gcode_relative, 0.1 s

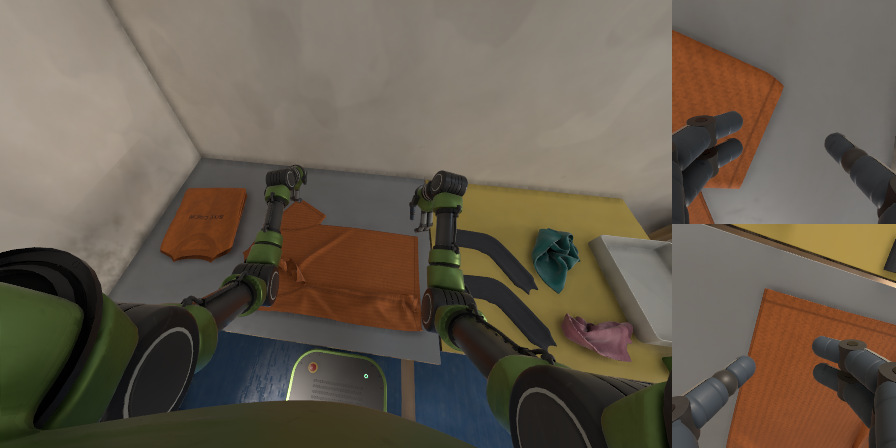R 639 -217 121, -18 0 -98, -92 -35 17, 44, tips 0 -31 146, 12 30 147, -12 30 147. L 755 251 99, 30 0 -95, 93 -20 30, 63, tips 0 40 146, 12 -39 146, -12 -39 146. Base. Head 8 56. Camera 106 10 853, 55 8 -83, 14 -99 0

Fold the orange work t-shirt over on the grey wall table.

T1 G91 G1 X-2.7 Y-0.5 Z-10.6 A-0.2 B-1.0 C-0.7 S45.4
T1 M100 (index) 0.0 1.2 0.1
T2 G91 G1 X-2.9 Y3.1 Z-7.9 A0.0 B2.4 C0.2 S59.0
T2 M100 (thumb) 0.0 -2.9 -0.5
T2 M100 (index) 0.0 2.3 0.0
T2 M100 (middle) 0.0 2.2 0.0
